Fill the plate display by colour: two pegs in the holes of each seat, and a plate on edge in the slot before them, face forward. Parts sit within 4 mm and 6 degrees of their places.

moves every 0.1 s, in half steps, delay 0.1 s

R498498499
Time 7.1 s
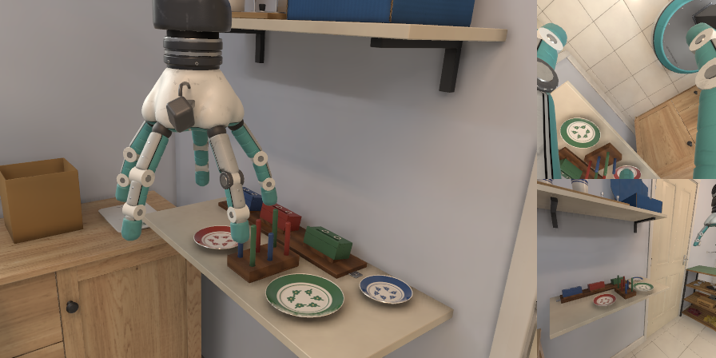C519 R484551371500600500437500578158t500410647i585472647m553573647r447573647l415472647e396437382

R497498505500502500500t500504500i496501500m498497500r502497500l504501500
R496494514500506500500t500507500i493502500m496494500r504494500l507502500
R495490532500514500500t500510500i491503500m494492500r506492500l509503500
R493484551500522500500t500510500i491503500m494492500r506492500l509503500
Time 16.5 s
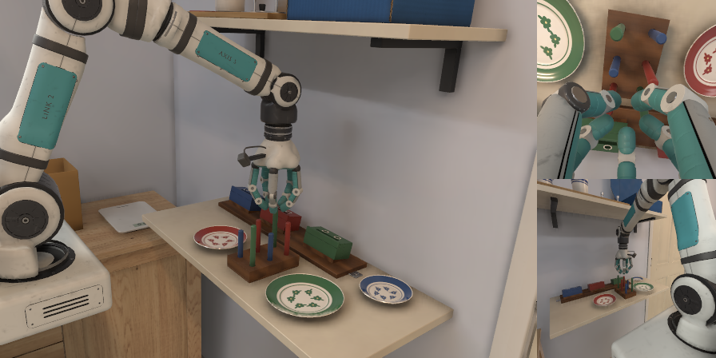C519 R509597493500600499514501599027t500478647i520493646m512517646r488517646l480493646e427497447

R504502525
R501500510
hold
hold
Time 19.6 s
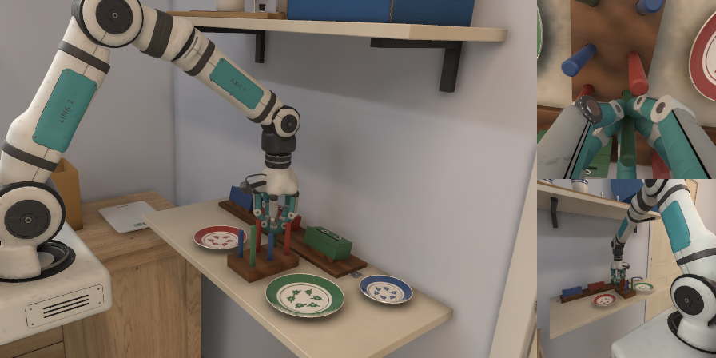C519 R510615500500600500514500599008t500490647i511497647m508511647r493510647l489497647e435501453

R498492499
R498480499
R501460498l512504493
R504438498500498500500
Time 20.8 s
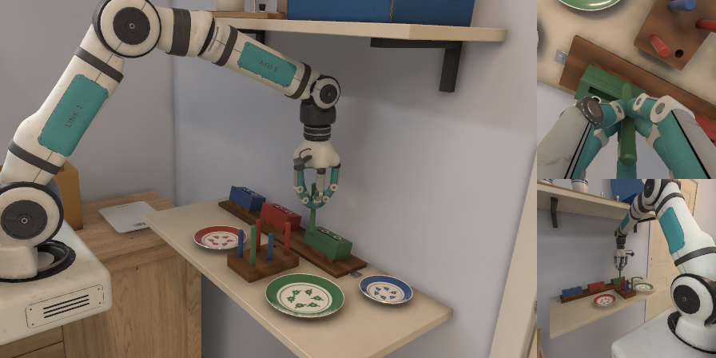C519 R534598498503600503478497598007t500490647i511497647m507510647r493510647l490497647e442505453

R566510511502480497500t500510494i489504493l511504493
R543510514
R520506510
R504502505
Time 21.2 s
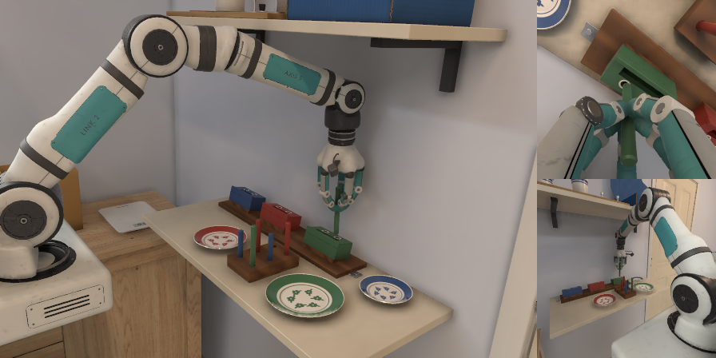C519 R547600501504600505467497594007t500490647i511497646m507510647r493510647l490497647e453513456

R500498500499500497500
hold
hold
R499504497
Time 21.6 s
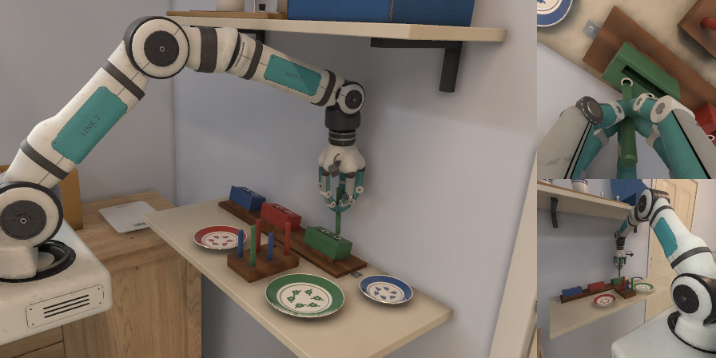C519 R547600501505600504467498594007t500490647i511497646m507510647r493510647l490497647e453514457

R498508496t500510494i489503494l510503494
R499512497
R499510497
R499510497
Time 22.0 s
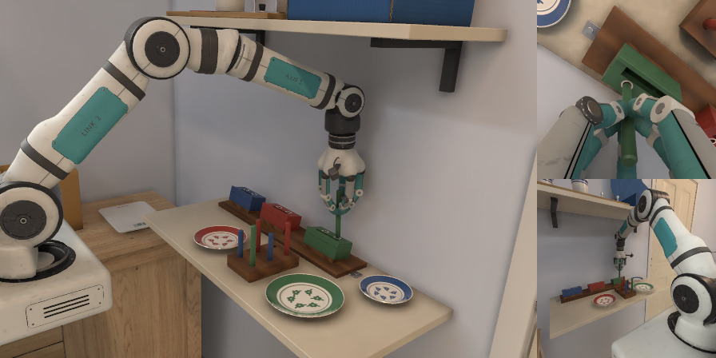C519 R547602501506600504467498594007t500490647i511497647m507510647r493510647l490497647e454514457

R497508498
R498504499503500499500
R500500500504500498500
R503502499503500495500
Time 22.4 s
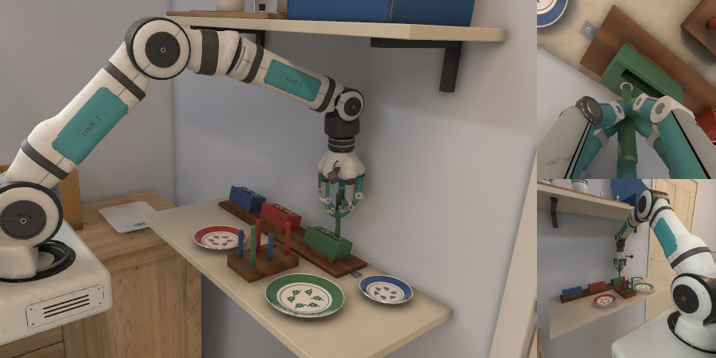C519 R547604501506600505467497594007t500490646i511497647m507510647r493510647l490497647e454514457

R503504502505500491500
R505506503509500489500
R505510503510500487500
R505516503510500487500
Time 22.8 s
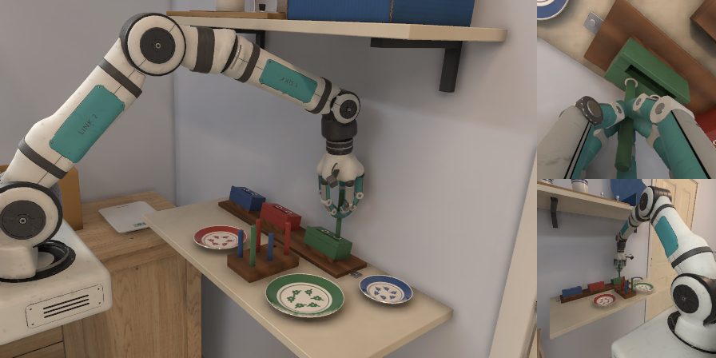C519 R548604502512599510466495594007t500490646i510497646m507510647r493511647l489497647e452512456

R503522502509500489500t500510494i491503495m491488491r509487491
R503522499508500491500
R501518498507500492500
R500508500t500509495i493502496m492489493r509488491l509503495
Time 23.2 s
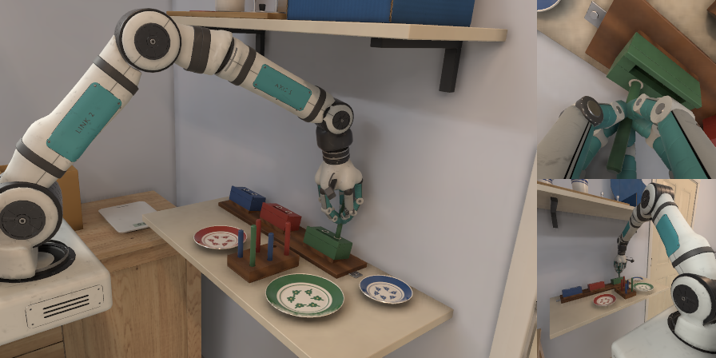C519 R549609502519597515466492594008t500490646i510497646m507510646r492511648l489496647e451511455

R500502500502500497500t500508496i494501497m494491494r508489492
Rt500509495m493490493r509488491l510504494
Rt500510494i492501496m492489492r510487490l511505493
Rt500508496i493501497m494491495r508489493l509504495
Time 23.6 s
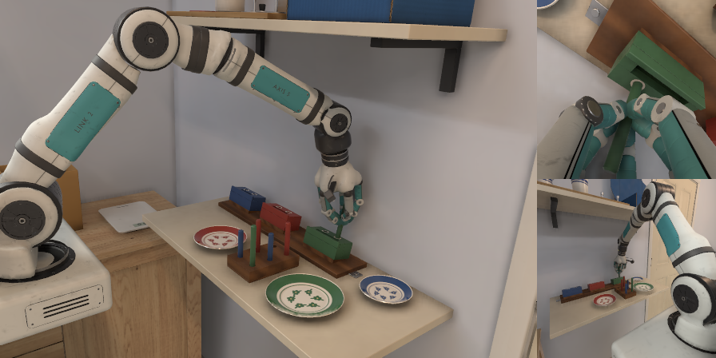C519 R550609503521597516466492594008t500490646i511497646m506510646r492511648l488496647e450510454

Rt500503499i498500499m498497498r503496498l503501498
Rt500499500i501500500m501500500r500501500l500499500
Rm501500500l500499500
Rt500499500i501500500m501501500r500500499l500500499
Rt500499500r499500500l499500500
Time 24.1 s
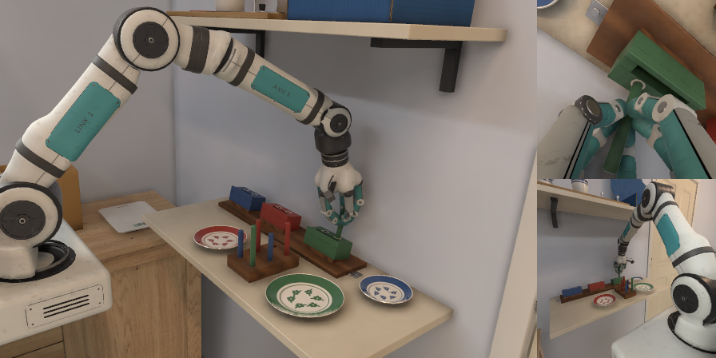C519 R550609503521596516466492594011t500489647i512497646m507511647r491513648l487496648e450510454

Rt500497499i503499499m502502499r498502499l497499499
Rt500492499i507497500m504505500r496505499l494498499
Rt500490500i510496500m505507500r496506499l493498499
Ri506497501m504505501r497504500
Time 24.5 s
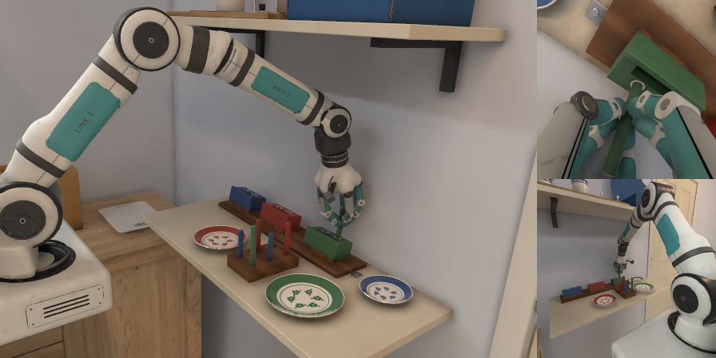C519 R550609503521596516466492594016t500485646i515496646m509513646r489514647l484495647e450510454

Rr499502500
Rt500499500m501500500
R498496499
R498484499
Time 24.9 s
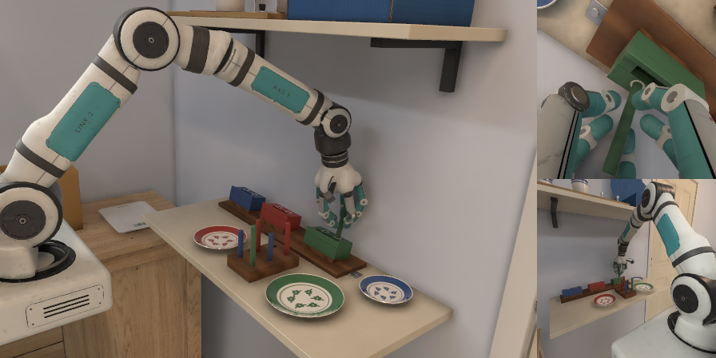C519 R550609503521596516466492594028t500478647i521493647m513518647r487518647l479493647e450510454

R498470499
R499446497
R495432497500502500500
R477438491497508505500
